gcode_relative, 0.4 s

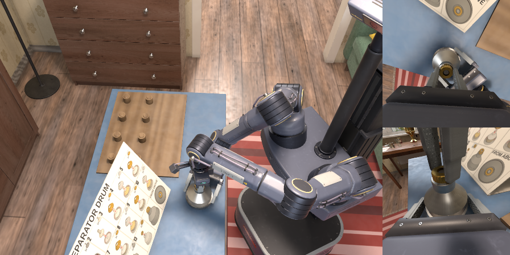R 535 -26 20, 69 60 -42, 66 -75 0, 102. L 538 -25 103, 0 0 -100, -23 -97 0, 33. Base. Camera 816 534 1213, -25 -57 -78, -91 41 0

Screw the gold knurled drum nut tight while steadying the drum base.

T1 G91 G1 X0.0 Y0.0 Z0.0 A0.0 B0.0 C0.0 S110.0
T2 G91 G1 X0.5 Y0.5 Z-0.1 A0.4 B-0.2 C-0.4 S55.6
